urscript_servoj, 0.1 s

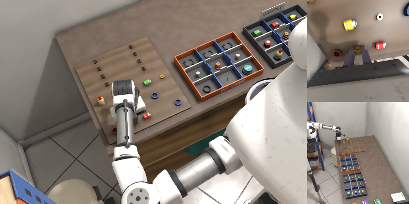R joints -87 86 101 121 -80 -82 -21, 608 180 23, 1 0 -100, -25 -97 0, 21. Torso joints 651. Base. Camera 122 418 1085, 41 -29 -87, -65 -76 -5
servoj([-1.5145, 1.4983, 1.7652, 2.1087, -1.4029, -1.4345, -0.3585])
rq_move(207)
set_torso([0.651])
set_base([0.000, 0.000, 0.0000])

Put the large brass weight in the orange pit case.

servoj([-1.5141, 1.5036, 1.7544, 2.1130, -1.4138, -1.4416, -0.3608])
rq_move(255)
set_base([0.000, 0.000, -0.0001])
